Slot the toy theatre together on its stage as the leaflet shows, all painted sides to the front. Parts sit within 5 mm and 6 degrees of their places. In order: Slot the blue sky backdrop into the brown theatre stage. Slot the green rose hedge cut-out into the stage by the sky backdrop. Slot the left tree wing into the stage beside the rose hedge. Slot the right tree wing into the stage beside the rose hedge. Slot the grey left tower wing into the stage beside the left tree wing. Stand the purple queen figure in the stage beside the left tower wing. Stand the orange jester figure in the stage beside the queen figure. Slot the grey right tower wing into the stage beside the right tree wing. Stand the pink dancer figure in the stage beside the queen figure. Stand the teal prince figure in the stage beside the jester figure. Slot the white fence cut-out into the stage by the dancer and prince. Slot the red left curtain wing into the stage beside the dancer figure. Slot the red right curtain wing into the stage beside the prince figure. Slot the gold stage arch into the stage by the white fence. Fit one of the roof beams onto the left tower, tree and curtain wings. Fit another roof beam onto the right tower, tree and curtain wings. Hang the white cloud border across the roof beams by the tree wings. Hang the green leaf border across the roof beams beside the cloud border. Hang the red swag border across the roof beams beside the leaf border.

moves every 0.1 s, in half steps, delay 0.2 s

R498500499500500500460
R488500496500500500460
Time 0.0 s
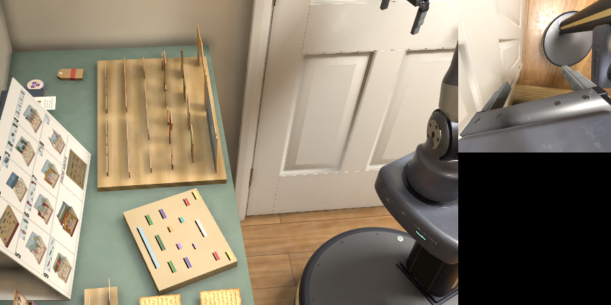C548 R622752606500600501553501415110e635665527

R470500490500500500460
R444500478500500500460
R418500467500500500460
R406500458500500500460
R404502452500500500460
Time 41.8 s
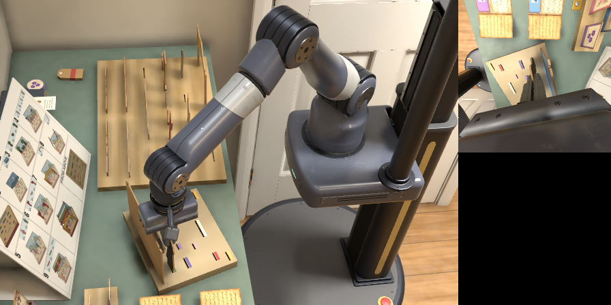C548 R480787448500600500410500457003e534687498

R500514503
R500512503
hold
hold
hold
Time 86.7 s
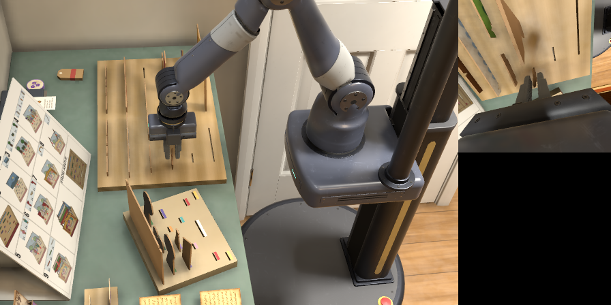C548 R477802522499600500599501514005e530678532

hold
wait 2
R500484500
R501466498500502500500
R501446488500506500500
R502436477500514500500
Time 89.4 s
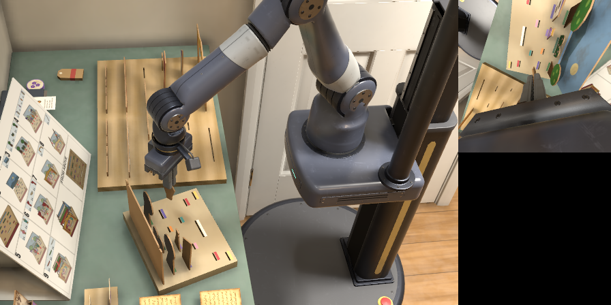C548 R478783482500600500440500420003e538676518

R503538462500550500500
R501554468500530500500
R501552481500514500500
R501536496
R502520501
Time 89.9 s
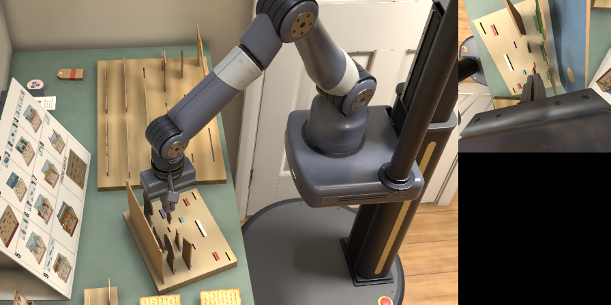C548 R478794472500600500410500456003e532682509

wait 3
R500498503
hold
R500498503
R500498503
hold
R500498503
hold
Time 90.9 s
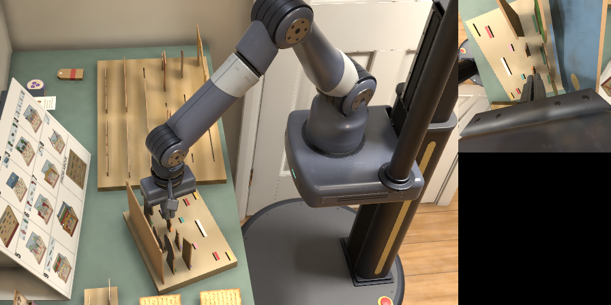C548 R478797472500600500410500456003e531683509

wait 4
R502500501500502500505
R503502502
R503506502
R500510503
R500512503
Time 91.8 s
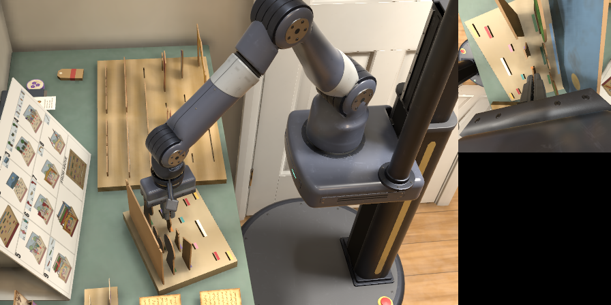C548 R478797472500600500410500456003e531683508

R502514501
R502516501
R502512501
R500506503
hold
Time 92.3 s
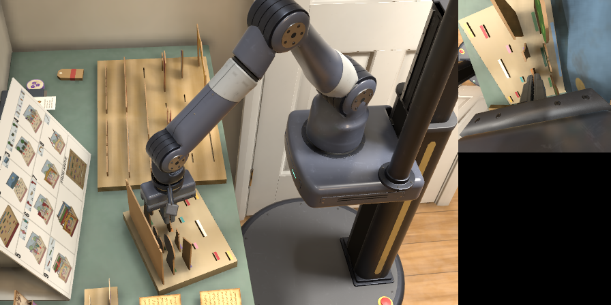C548 R478802472500600500410500456003e529685507

hold
hold
R500498503500500500513
hold
R502496501
R502494501
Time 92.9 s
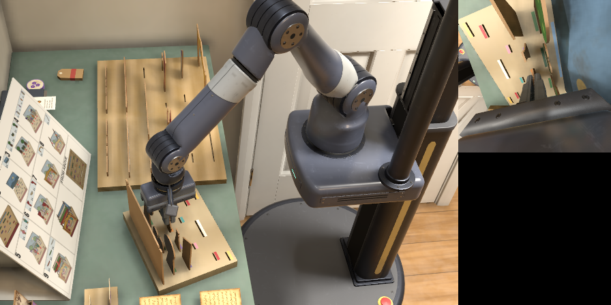C548 R478802472500600499410500456009e529685507

R502480501
R501462506499500502506
R501442526
R502428548500500500500
R501432570500502500500
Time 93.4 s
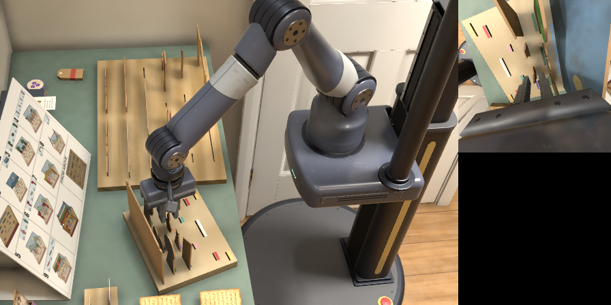C548 R478797472500600499410499456022e531683509

R502446588500504500500
R502458598500506500500
R502464601500508500500
R503472604501508498500
R503476604501508498500
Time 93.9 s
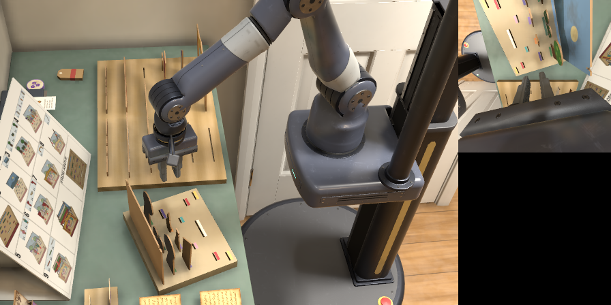C548 R478781495499600499409499460022e542672525

R502480606502508501500
R502482606502508501500
R503486604501508498500
R503486604500508500500
R504488605502508501500
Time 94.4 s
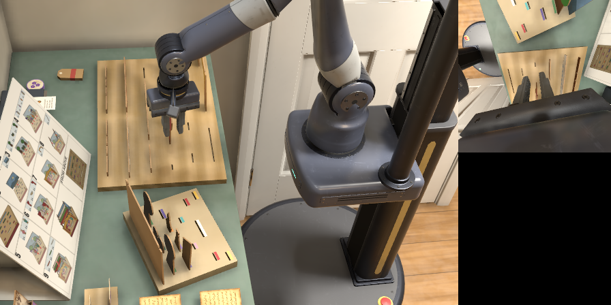C548 R478775520499600499406499466022e546669535

R504488605503508500500
R503490604501506498500
R502492606500508500500
R503492604500508500500
R503492604502508501500
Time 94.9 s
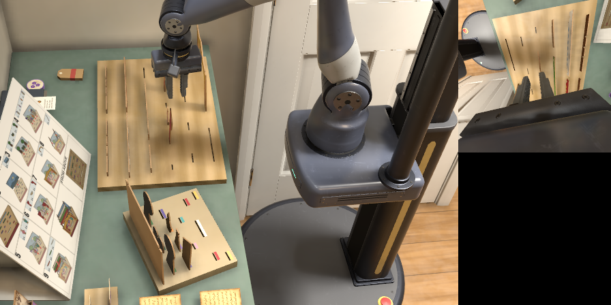C548 R478772552500600499404499473022e549668546

R503494607502508501500
R504496605503508500500
R502500606501508498500
R500504604500508500500
R503510604502508501500
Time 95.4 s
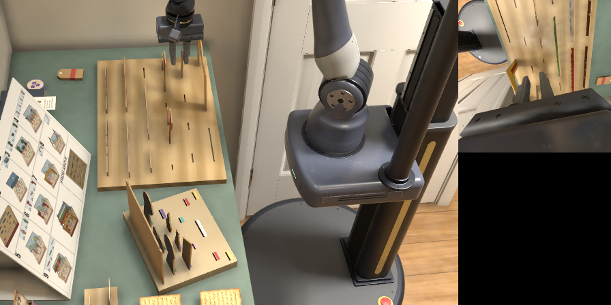C548 R479771581499600499402499481022e546670556

R504514600502506501500
R502526581
R500538560
R500538530
R501532508
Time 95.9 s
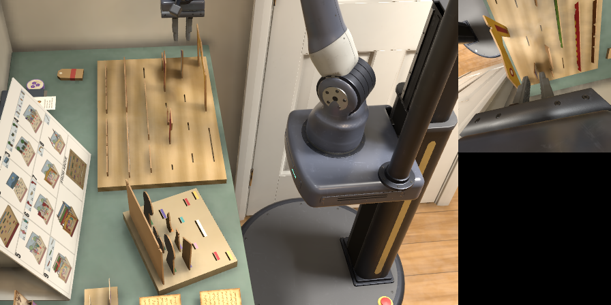C548 R479776607499600499401499486022e540676568

R501518498
R501504498
hold
hold
hold
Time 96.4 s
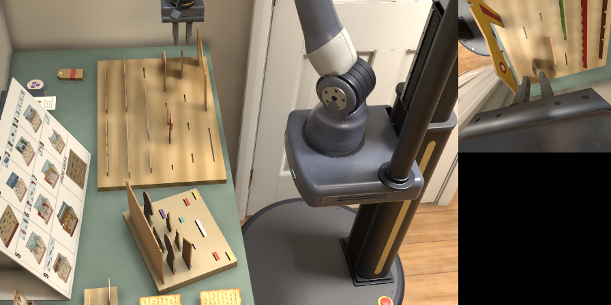C548 R478781609499600500401499486022e538677569

hold
R501500498
R502500497
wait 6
R500512500
R499526502501500498500
R500538503
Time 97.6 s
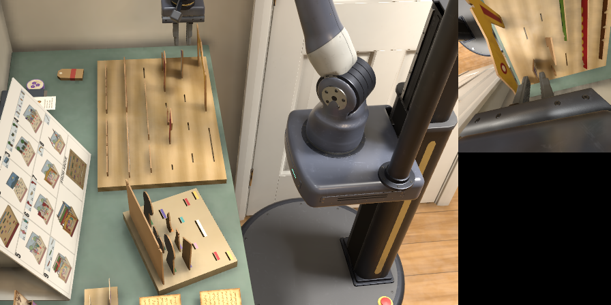C548 R479782609499600500401499486022e538677569

R502546501
R501540498
R501528498
R501512498
hold
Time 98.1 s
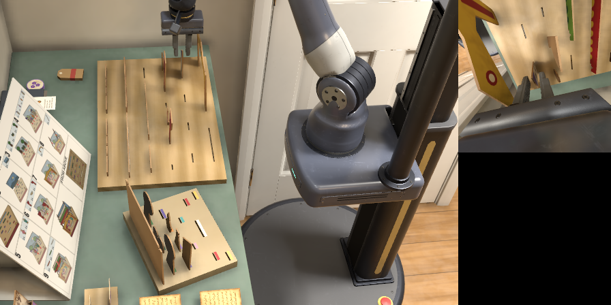C548 R478793609500600500401500486022e533681572

hold
R501500498502500501478
hold
hold
R502498501
hold
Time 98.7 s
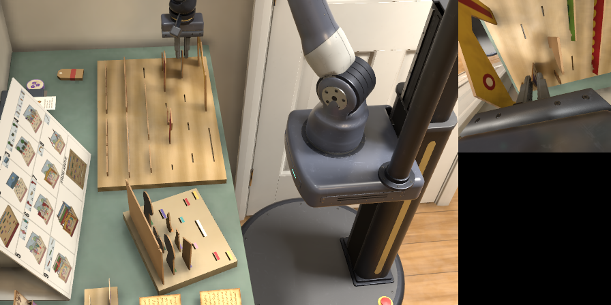C548 R478793609499600501401499486004e533681572

hold
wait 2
R501484498
R501466496
R504448481
R510436463500496500500
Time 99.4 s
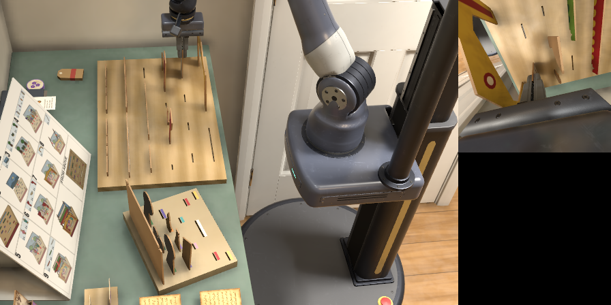C548 R479791609499600501401499486002e535680571

R518440436500478500500
R522454417498460499500
R521468411498444499500
R522478417498432499500
R520484423500428500500
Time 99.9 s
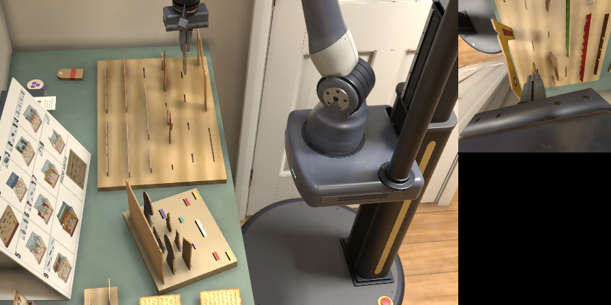C548 R482778596499600501404499471002e544672561

R517486423500430500500
R517490420498430499500
R517492420498428499500
R515494422499428502500
R513494422499430502500
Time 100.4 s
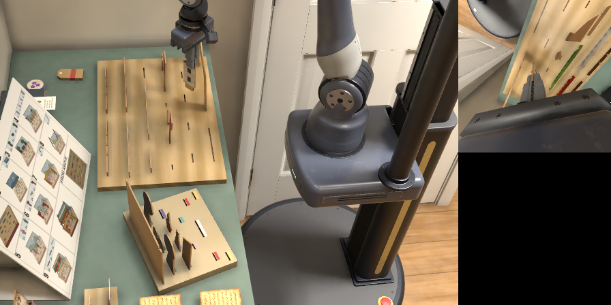C548 R487773572499600501448500415002e555666549

R512496420498428499500
R511496421498428499500
R507498423500430500500
R505498422500430500500
R499500420498430499500
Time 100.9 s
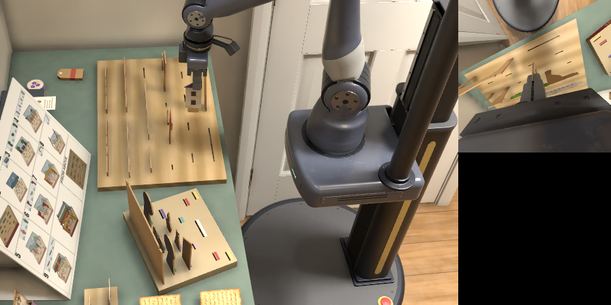C548 R491772552499600500507500400002e559664544

R493500422498430499500
R484500424500430500500
R479500425500430500500
R473502425499428502500
R468504429497428500500
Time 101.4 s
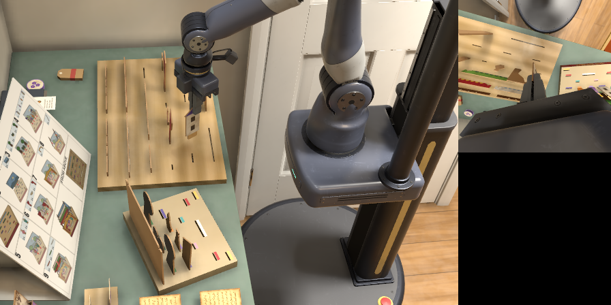C548 R490772530499600501567501426002e559665539

R465504429498430499500
R465506429500430500500
R466508428499428502500
R467510426499428502500
R470516423499432502500
